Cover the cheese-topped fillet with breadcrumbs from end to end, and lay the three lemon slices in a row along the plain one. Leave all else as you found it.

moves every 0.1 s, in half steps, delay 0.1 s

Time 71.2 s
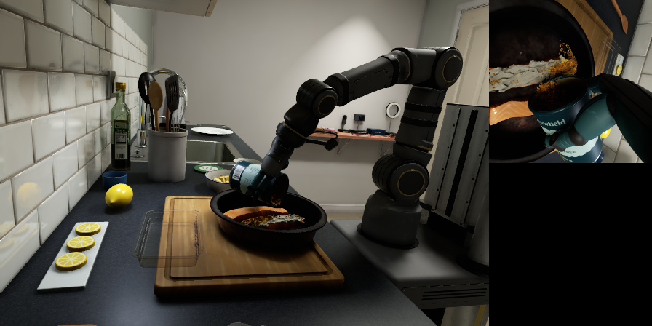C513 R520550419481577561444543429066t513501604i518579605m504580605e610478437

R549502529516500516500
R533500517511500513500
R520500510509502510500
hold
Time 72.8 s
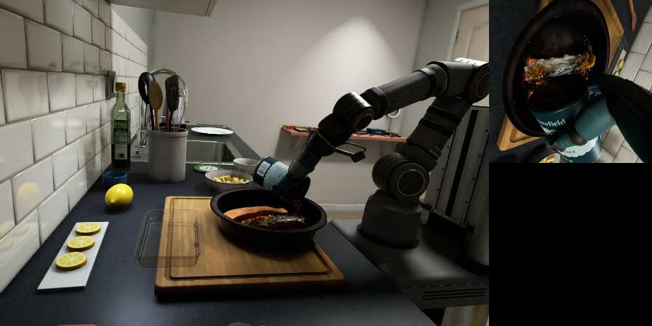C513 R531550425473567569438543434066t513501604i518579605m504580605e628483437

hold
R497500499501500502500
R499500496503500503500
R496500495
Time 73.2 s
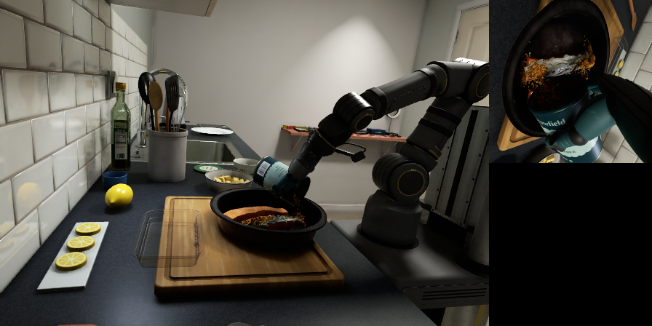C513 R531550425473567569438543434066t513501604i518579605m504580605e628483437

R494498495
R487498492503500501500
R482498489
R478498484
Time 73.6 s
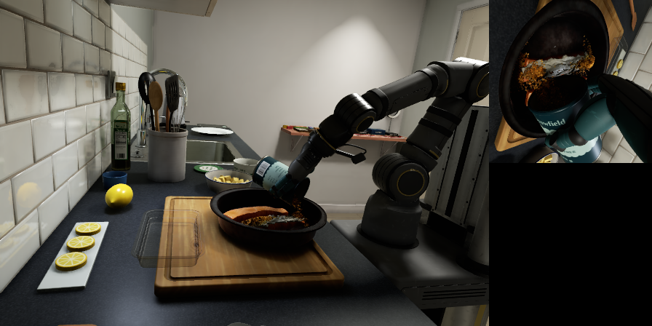C513 R530550424472565570437543435066t513501604i518579605m504580605e627483436

R478496484501498502500
R478496484
R478496484
R478498484501500502500
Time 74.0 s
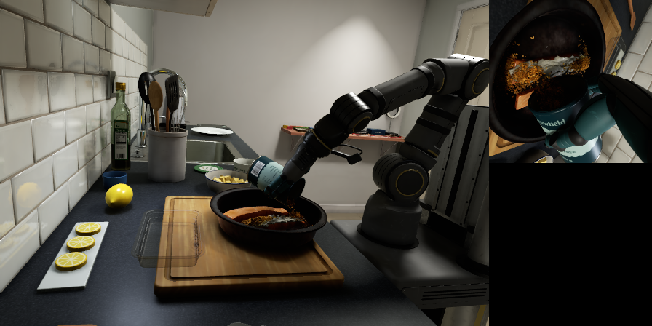C513 R527550422471565571437543435066t513501604i518579605m504580605e623481435

R478498484
R478498484501500502500
R478498484501500502500
R478498484
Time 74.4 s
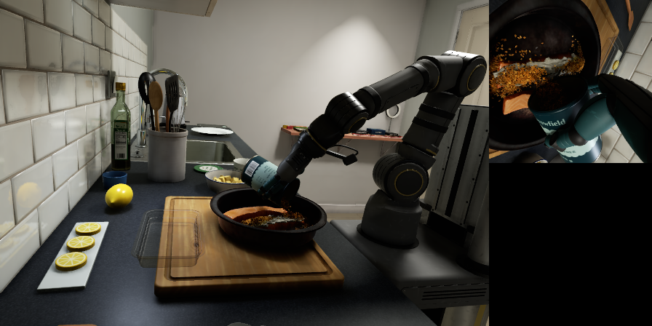C513 R523550419471564571437543435066t513501604i518579605m504580605e618480434

R478498484503500501500
R478498484
R478498484501500502500
R478498484501500502500
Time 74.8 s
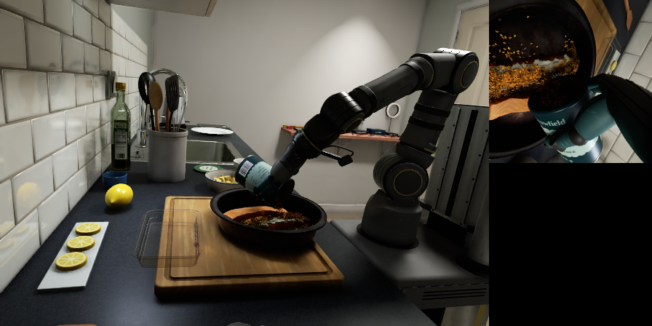C513 R520549416470563572437543436066t513501604i518579605m504580605e613479433

R478498484
R478498484
R479498486
R483500493497500499500
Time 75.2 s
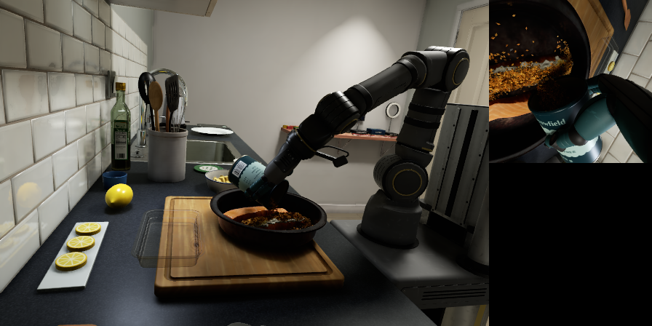C513 R516549413470563572436543436066t513501604i518579605m504580605e608479433

R487500498494498495500
R491504505489500485500
R490506507482500476500
R488504510475500468500
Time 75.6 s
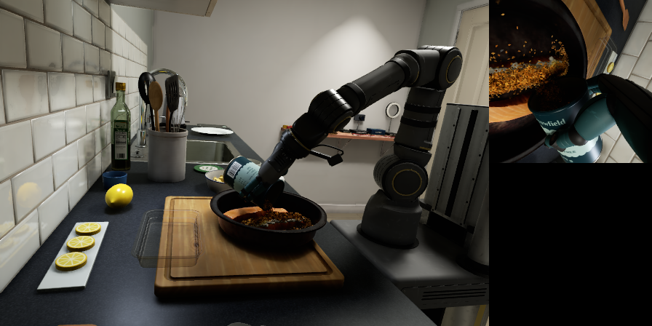C513 R514549412472566570438543435066t513501604i518579605m504580605e605478434

R485502511473500467500
R485492511475500468500
R487486511479500473500
R492488507486498481500
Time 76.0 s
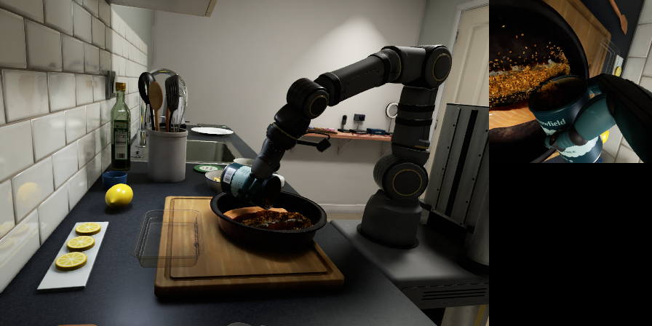C513 R512550413486579559446544428066t513501604i518579605m504580605e600478436

R495492504
R498498501497500497500
hold
hold
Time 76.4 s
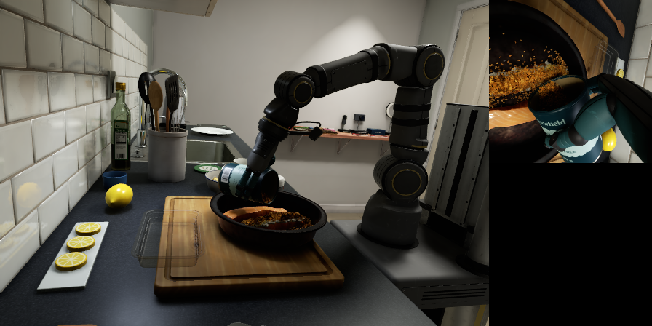C513 R512549413492584554450543425066t513501604i518579605m504580605e597478436

hold
hold
hold
hold
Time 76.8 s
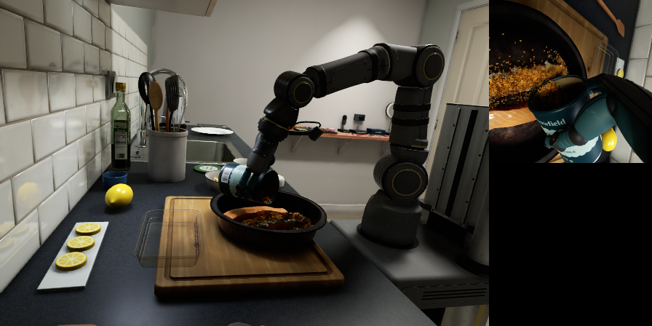C513 R512549413492584554449543425066t513501604i518579605m504580605e597478436

hold
R499496496496504499500
R498492492489508497500
R495486485479514494500
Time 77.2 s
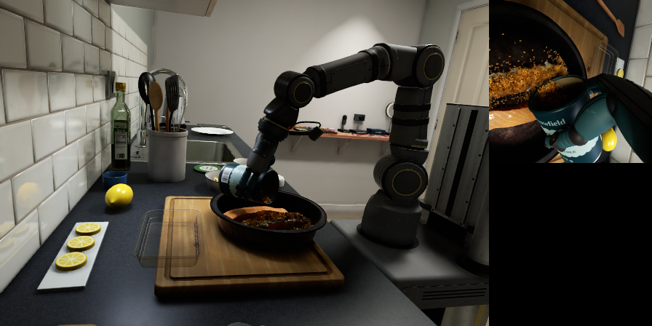C513 R512549413492584554449543425066t513501604i518579605m504580605e597478436

R493480479472518492500
R493476473468522491500
R494476468463524491500
R494474466462526491500
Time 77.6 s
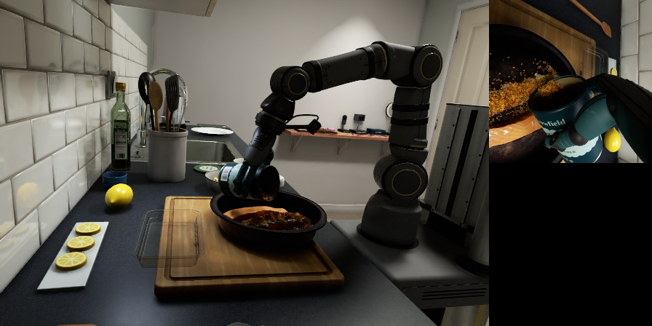C513 R511546409500591542443534425066t513501604i518579605m504580605e596478437

R494474466461528489500
R492474467461528489500
R492478467461526489500
R492478467461526489500
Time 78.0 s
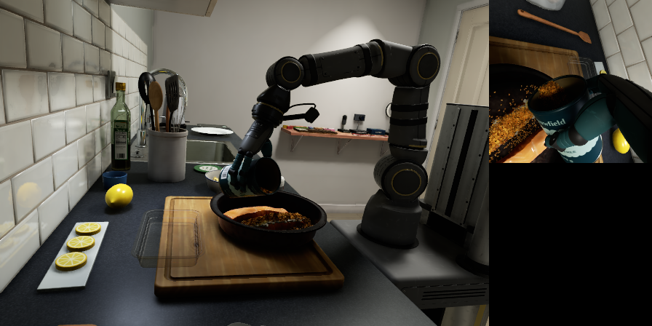C513 R511542403511598519433521429066t513501604i518579605m504580605e595478437

R494480466461526489500
R494482466459528490500
R495486466459528490500
R495486466461528489500
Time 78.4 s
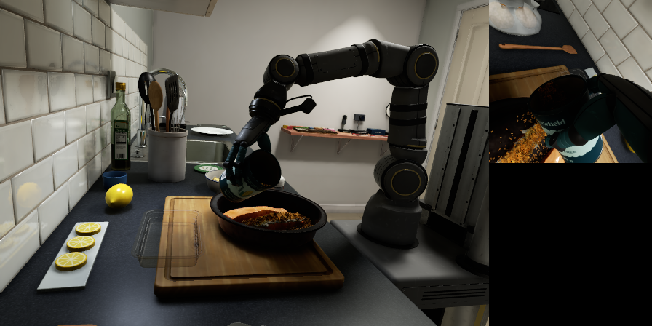C513 R510539396518598494424510436066t513501604i518579605m504580605e594478437

R495488466461526489500
R495492464461526489500
R495494464462526491500
R495496464462528491500
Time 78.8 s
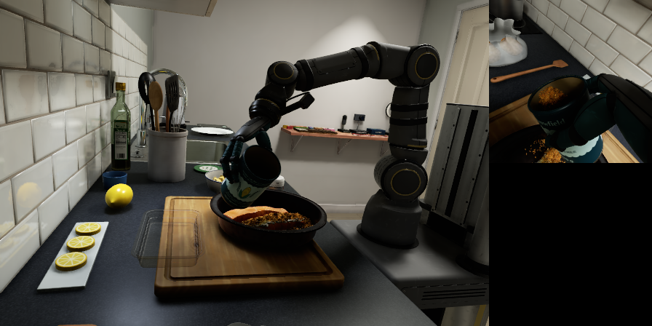C513 R509537389521593468415501448066t513501604i518579605m504580605e595478438

R497498463461528489500
R497500463459528490500
R496500461459526490500
R496502461461526489500
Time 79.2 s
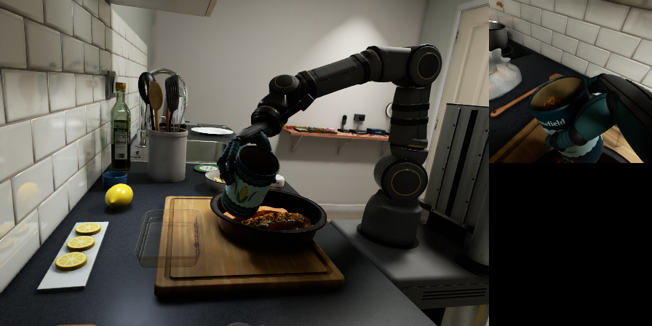C513 R509536381519581445407496463066t513501604i518579605m504580605e596478437

R496502461461526489500
R496502461461528489500
R498504461461528489500
R498510461461526489500
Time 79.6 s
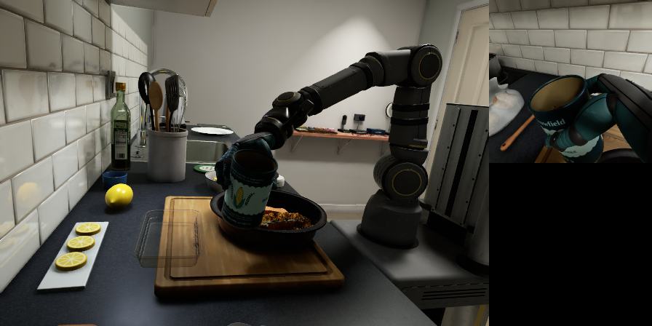C513 R508536374513565425402495479066t513501604i518578605m504580605e596478437

R497520465463524491500
R497546478475518493500
R498570492486512496500
R501578502
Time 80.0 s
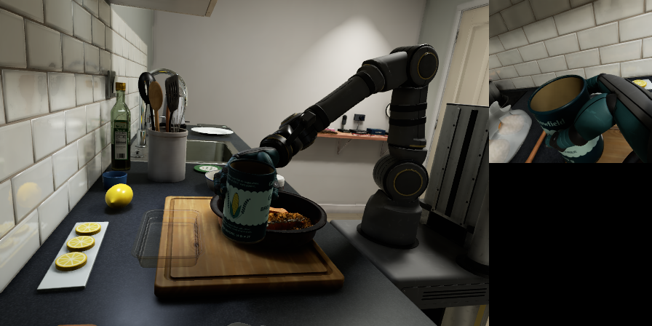C513 R508539367505548412400497493066t513501604i518578605m504580605e593479437

R500572506
R500554506
R499540504
R499522503
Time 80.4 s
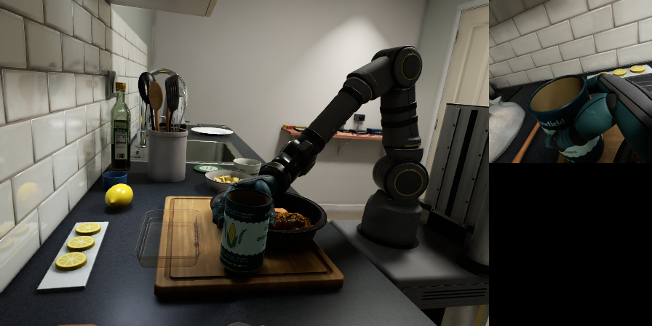C513 R508551368503545411400498496066t513501604i518578605m504580605e585480437

hold
hold
R500502500
hold
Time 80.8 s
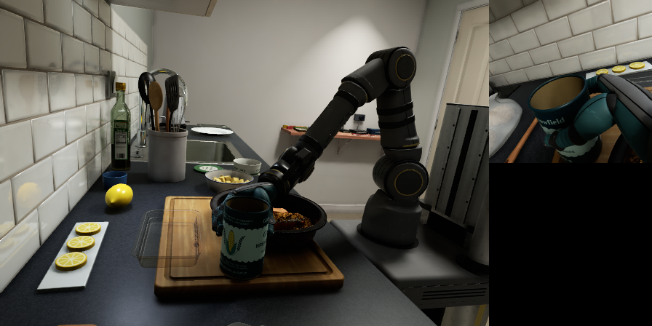C513 R508554368503545411400498496066t515501604i518579605m504580605e582481437

hold
hold
hold
hold
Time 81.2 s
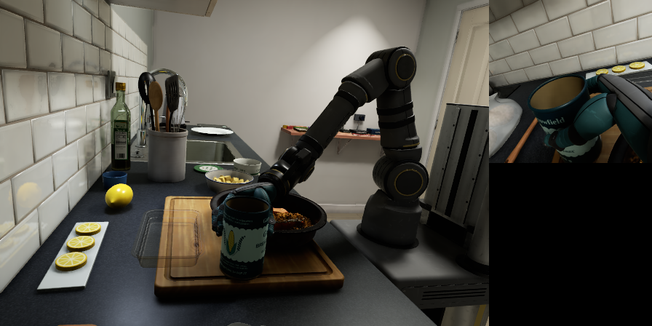C513 R508554368503545411400498496066t515501604i518579605m504580605e582481437

hold
Rt497516500
Rt497515500i499490500
Rt498506501i499500499m500498499
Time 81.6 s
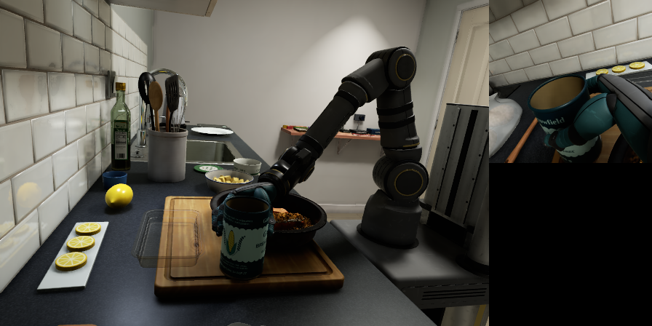C513 R508554368503545411400498496066t515501604i518579605m504580605e582481437

Rt500490499i500513495m500508497
R500502500t502474491i500524490m500523491
Rt500472487i500527487m500526488
Rt498478487m500520491
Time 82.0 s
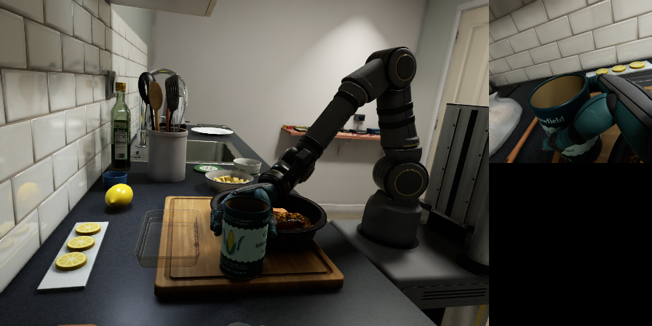C513 R508554368503546411400498496081t515492604i518590601m504588602e582481437

Rt497489491i500510493
Rm500506496
hold
Rt500499498
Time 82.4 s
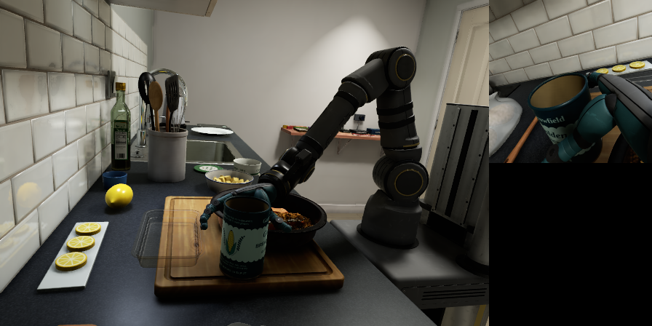C513 R508554368503546411400498496081t513470591i518609590m504608593e582481437

hold
hold
R499494511
R498486526
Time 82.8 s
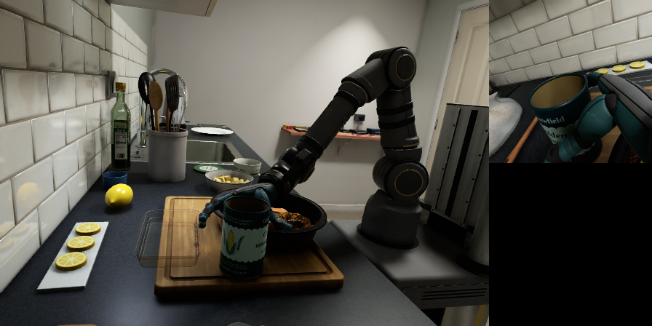C513 R508554368503546411400498496081t513469589i518610590m504611591e582481437

R497476545
R497470562497500499500
R497466570
R497464570
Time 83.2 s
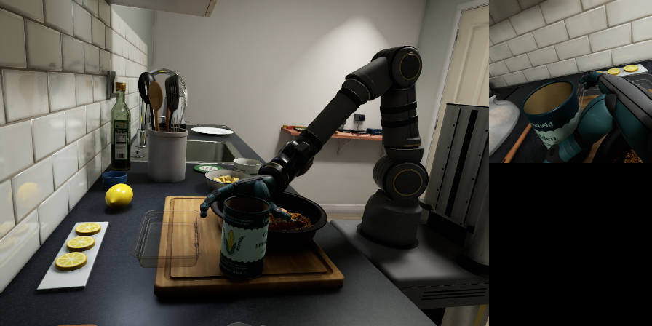C513 R508551374503545411400498496081t513469589i518610590m504611591e586480438

R498470559
R499480542
R500490525
hold
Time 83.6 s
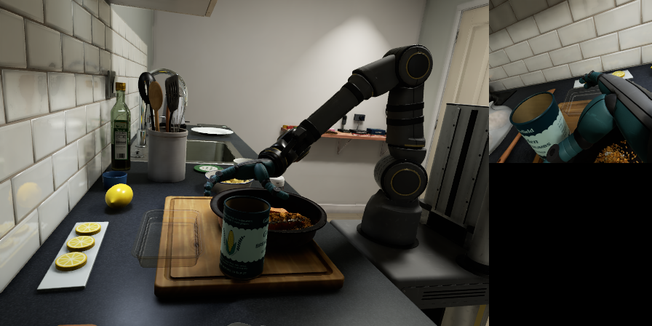C513 R507546384503545411400498496081t513469589i518610590m504611591e592479439

hold
R498498501
hold
hold
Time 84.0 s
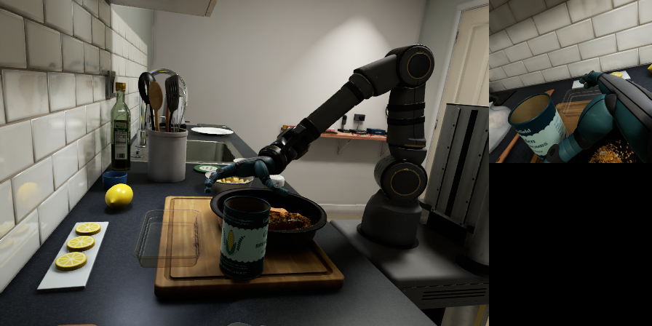C513 R507545386503545411400498496081t513469589i518610590m504611591e593479439

hold
hold
hold
hold
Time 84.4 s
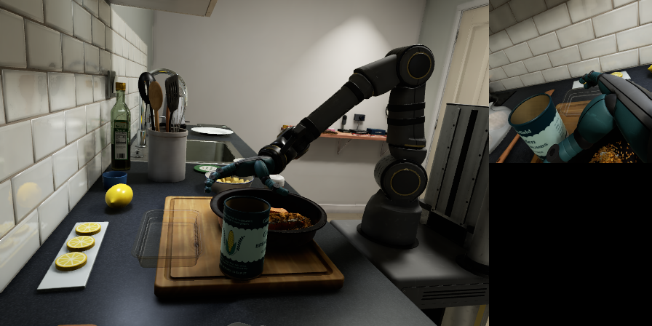C513 R507545386503545411400498496081t513469589i518610590m504611591e593479439

hold
hold
Rt500503503i498496504m499490504
Rt500509509i496490509m499456504
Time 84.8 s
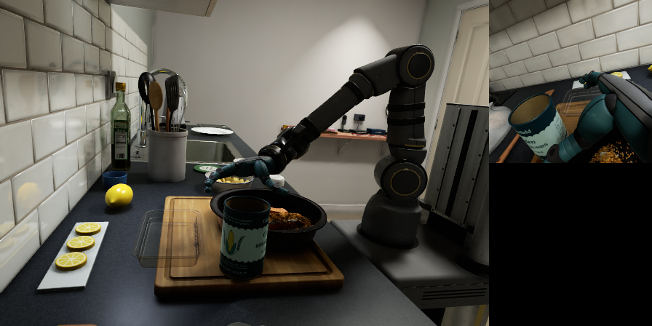C513 R507545385503545411400498496081t513469589i518610590m504611591e593479439

Rt499516512i496486511m501434486
Rt500516511i497480511m502440469
Rt501513507i498488506
Ri499493503
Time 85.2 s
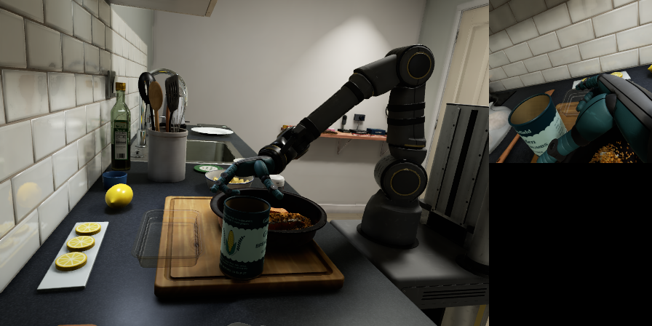C513 R507545385503545411400498496077t512482600i514596601m503548582e593479439

Rt500504502m500498494
Rm500499497
hold
hold
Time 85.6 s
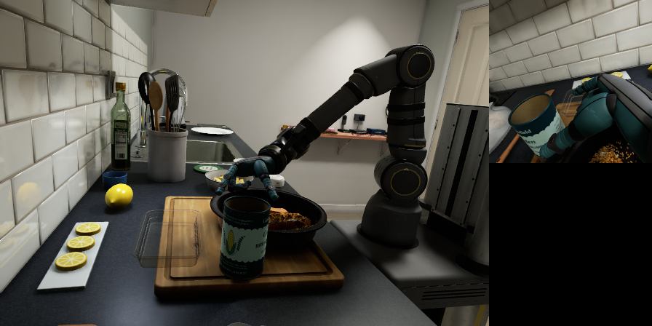C513 R507545385503545411400498496061t513489603i513590604m505537564e593479439

Rm500500499
Rt500502501i500495502
R488502502502502499500t500507501i500489498
R473502502504506499500t500510497i500484491
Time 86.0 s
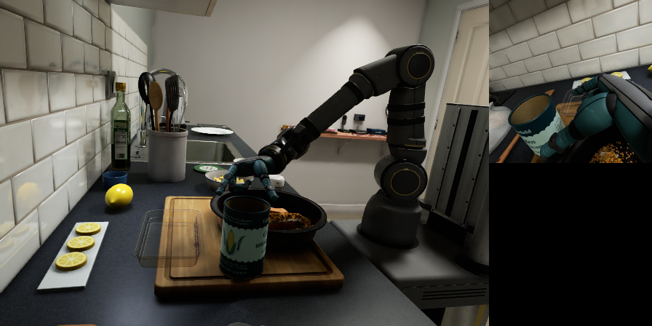C513 R507545385503545411400498496060t513490604i513589604m505537563e593479439

R450506501510510497500t500512491i500488489
R426508498514516498500t500510490i500497494
R405512492520520496500t500504494i500499497
R390514484523524495500t500501499i500498499e432520509
